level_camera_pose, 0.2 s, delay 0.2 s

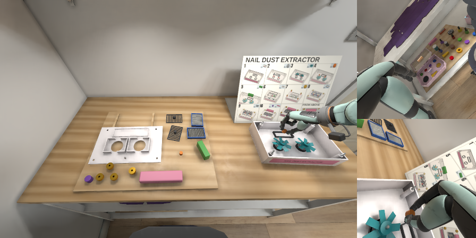R 416 419 313, -1 100 0, -54 0 84, 3, tips 13 28 104, 14 49 105, 5 38 53. L -332 843 -103, 0 100 0, 0 0 -100, 81, tips 13 10 103, 18 -89 104, 3 -89 105. Base. Head 0 38. Camera 1312, 0 75 66, 100 0 0
R604605328499600500446500584003t500500500i500500500m500500500 L417711224500600500500500400081t500500500i500500500m500500500 B500500500 E500500

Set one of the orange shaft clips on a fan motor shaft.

R624605322500600500473500596000t501512496i502489496
